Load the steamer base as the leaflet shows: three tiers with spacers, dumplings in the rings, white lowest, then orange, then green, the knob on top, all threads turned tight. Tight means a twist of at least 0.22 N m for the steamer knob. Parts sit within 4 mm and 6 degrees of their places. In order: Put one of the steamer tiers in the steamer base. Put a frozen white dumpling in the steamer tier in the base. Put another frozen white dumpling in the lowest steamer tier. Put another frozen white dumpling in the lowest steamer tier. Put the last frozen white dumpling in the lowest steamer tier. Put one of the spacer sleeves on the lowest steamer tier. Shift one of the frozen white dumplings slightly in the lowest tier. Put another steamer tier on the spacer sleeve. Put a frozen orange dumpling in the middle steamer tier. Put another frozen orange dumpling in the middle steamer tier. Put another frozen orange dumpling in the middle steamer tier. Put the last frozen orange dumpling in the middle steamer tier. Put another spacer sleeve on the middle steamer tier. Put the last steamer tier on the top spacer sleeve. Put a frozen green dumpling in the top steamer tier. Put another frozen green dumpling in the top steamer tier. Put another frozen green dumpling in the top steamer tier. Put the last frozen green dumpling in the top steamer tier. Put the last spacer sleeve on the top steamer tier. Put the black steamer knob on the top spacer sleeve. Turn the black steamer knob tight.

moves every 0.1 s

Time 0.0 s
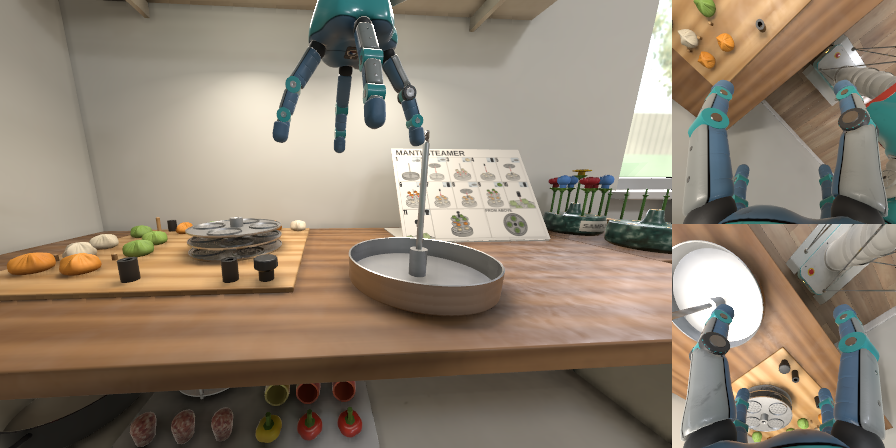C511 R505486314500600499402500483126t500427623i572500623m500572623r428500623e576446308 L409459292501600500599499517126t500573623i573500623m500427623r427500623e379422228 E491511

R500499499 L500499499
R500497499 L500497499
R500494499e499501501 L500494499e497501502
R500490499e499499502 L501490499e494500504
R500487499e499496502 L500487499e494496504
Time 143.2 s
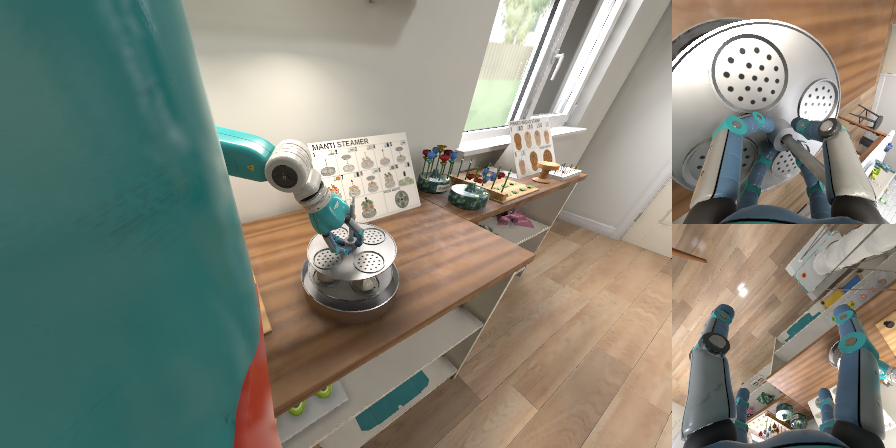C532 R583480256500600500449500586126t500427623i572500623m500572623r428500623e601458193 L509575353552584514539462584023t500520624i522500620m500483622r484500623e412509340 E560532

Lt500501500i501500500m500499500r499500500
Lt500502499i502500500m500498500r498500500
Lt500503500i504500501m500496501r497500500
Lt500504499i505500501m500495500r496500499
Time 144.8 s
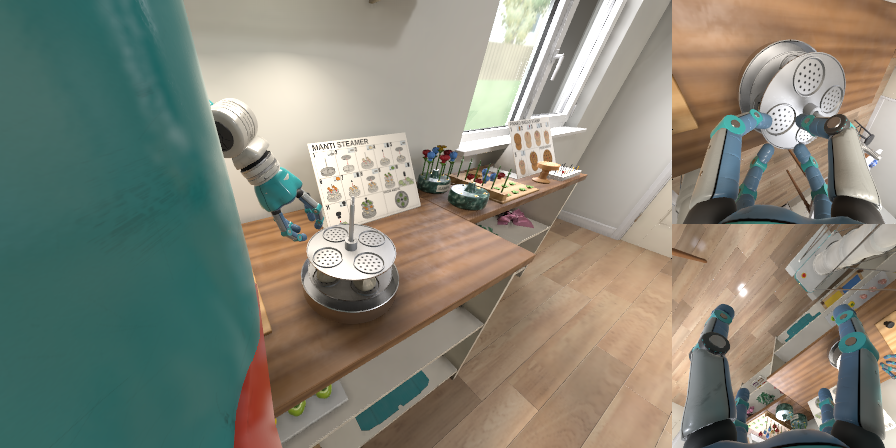C532 R583480256499600500449500586126t500427623i572500623m500572623r428500623e601459193 L484561348545588513522475594038t500526623i526500623m500475623r475500623e394485333 E560532

L463506517491485504500
L463510521491485504500
L463511522492484504500e489500486
L463511522493484505500e488512482
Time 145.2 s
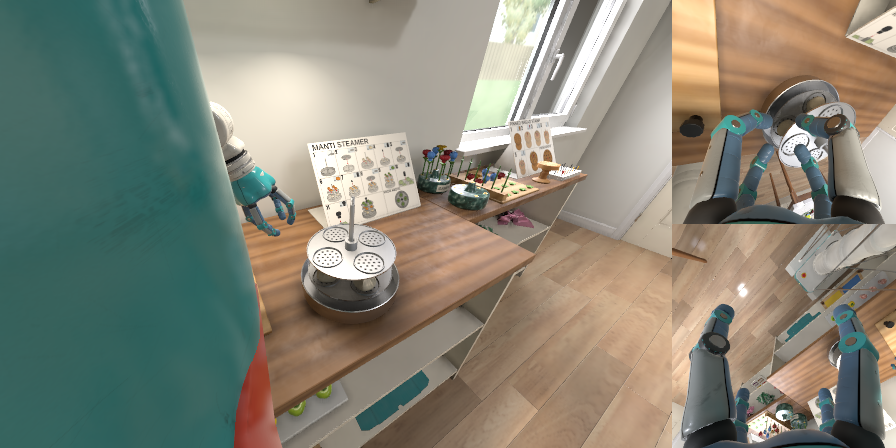C532 R583480256499600500449500586126t500427623i572500623m500572623r428500623e601458193 L468564356537592510500489599038t500526623i526500623m500475623r474500623e388480328 E560532

L463512522492484505500e490516483
L463512522493484504500e494509489
L463512522493484505500e497503495
L463511521494484505500
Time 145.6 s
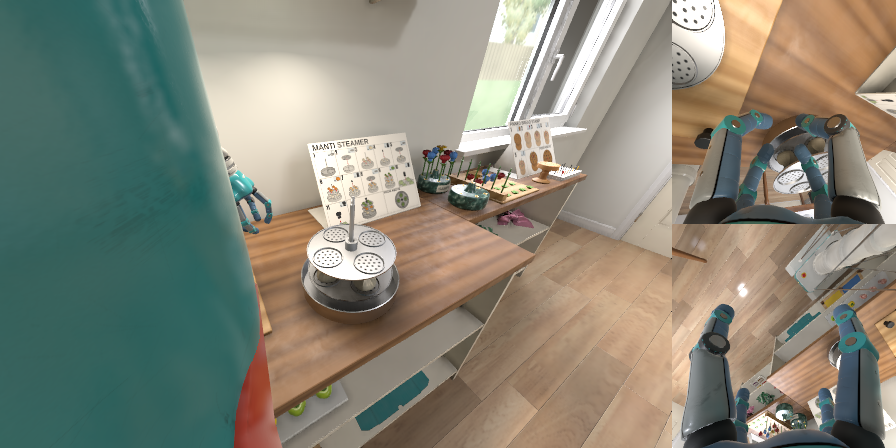C532 R583481256500600500449500586126t500427623i572500623m500572623r428500623e601459193 L451570366529595507477500597038t500526623i526500623m500475623r474500623e386484323 E560532

L463511521494484505500
L462512521495484505500
L462512521495483506500
L462511521495483506500
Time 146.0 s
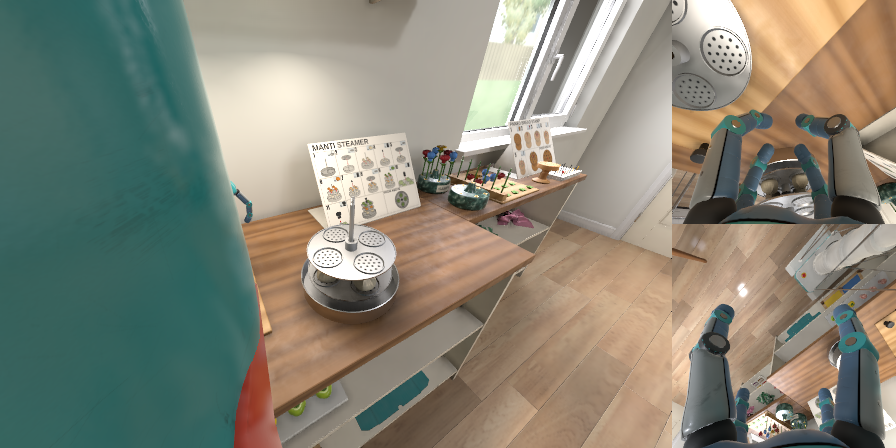C532 R583481256500600500449500586126t500427623i572500623m500572623r428500623e602459193 L435576375520598505453505588038t500526623i526500623m500475623r474500623e386486323 E560532

L463510521496483505500
L463511520496483505500
L461512520496483506500
L461511520497484506500
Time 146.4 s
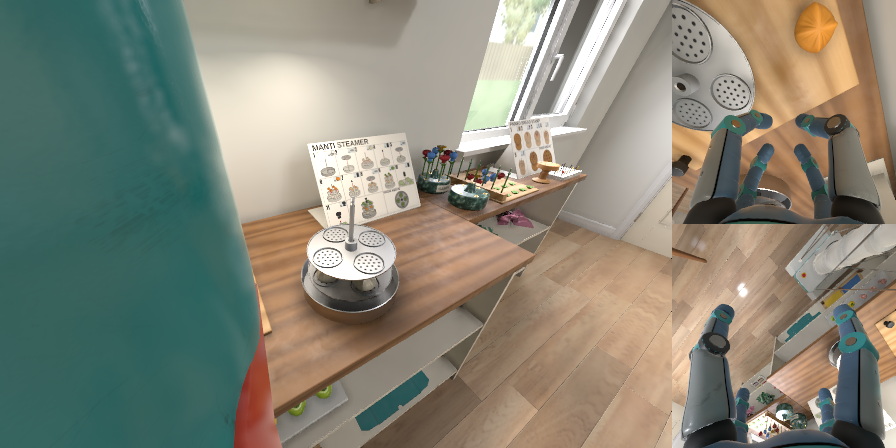C532 R583481256500600500449500586126t500427623i572500623m500572623r428500623e601459193 L418581383512599503432506573038t500526623i526500623m500475623r474500623e388490325 E560532

L462511520497483506500
L464510519498484506500
L467509517498486506500
L474507513499488505500
